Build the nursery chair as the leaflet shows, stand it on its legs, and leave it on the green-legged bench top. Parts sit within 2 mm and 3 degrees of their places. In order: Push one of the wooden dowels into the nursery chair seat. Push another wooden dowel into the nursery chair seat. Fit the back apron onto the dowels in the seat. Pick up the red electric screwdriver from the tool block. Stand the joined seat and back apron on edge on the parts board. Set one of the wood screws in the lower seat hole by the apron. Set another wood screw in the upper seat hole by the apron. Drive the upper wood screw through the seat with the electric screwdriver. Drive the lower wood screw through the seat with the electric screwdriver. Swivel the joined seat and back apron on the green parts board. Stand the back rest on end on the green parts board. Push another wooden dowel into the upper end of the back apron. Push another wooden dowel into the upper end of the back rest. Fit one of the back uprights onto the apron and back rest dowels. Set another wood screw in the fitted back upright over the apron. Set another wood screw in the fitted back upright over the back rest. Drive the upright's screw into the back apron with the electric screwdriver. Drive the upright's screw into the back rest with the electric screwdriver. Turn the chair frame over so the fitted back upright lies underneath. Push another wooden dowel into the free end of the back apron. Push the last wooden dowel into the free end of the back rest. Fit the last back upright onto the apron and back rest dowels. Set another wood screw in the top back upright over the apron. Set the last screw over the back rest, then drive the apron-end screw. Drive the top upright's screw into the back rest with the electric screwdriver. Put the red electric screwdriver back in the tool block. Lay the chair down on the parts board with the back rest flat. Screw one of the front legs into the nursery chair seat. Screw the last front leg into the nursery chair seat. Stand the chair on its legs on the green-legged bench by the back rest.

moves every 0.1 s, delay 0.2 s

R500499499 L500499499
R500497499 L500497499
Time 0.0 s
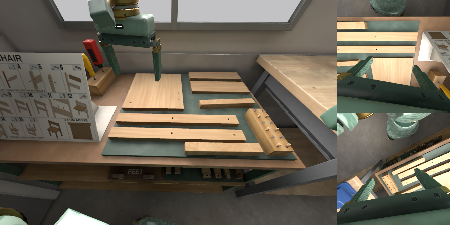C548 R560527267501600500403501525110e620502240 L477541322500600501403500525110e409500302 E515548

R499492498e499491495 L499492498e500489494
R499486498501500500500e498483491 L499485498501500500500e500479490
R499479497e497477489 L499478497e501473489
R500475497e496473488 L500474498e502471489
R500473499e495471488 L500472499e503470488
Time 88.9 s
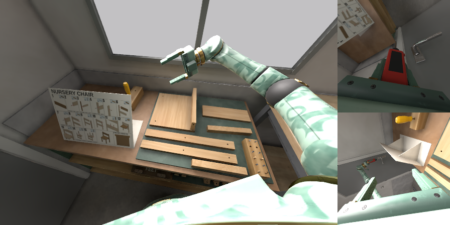C550 R488568360412537471535593512098e584556321 L302555288483596522422500437042e372519240 E482550

hold
hold
hold
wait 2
R507509498502502494460
R514520497503504488460
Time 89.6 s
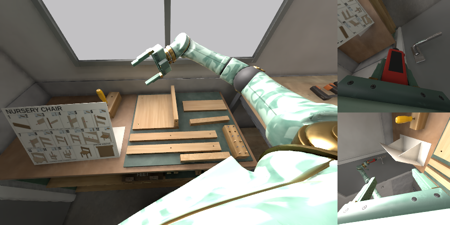C550 R468568356418537457533593517098e568556333 L296555256480596519433500426042e372519220 E473550

R522532495505506482460
R527540494506507477487
R531544494507508474500
R533544494507509473500
R534544493507509472500
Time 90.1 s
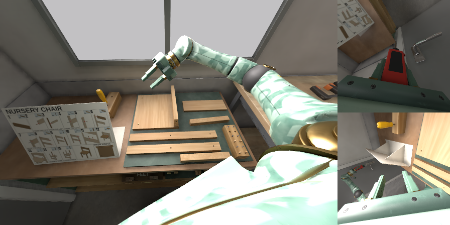C550 R476580354426559467555581520048e576554332 L296555256480596519433501426042e372519220 E473550

R534543493507509472500
R534543494508509472500
R534543494508509472500
R534541494507508473500
R533538493506508475500
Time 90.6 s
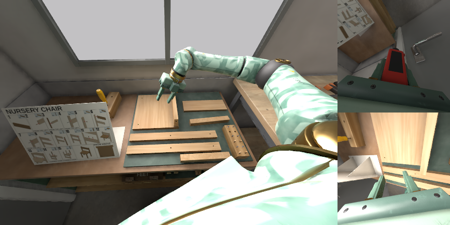C550 R493604351460591487589542516048e583549330 L296555256480596519433500426042e372519220 E473550

R526529494505506479500
R519520496504505485500
R511512498503503491500
R506506498
R502502499500500498500
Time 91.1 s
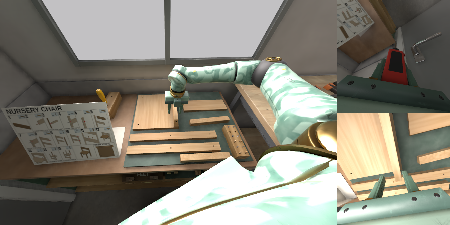C550 R508621349497600500600503507048e579549332 L296555256480596519433500426042e372519220 E473550

hold
hold
hold
R501510497
R501521496501499500500
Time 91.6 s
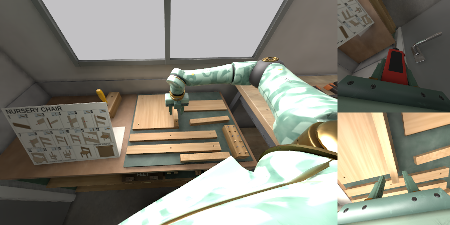C550 R509623348501600501600499506048e577549332 L296555256480596519433501426042e372519220 E473550

R501528497
R501528499
R502528500
R502526500
R501516500
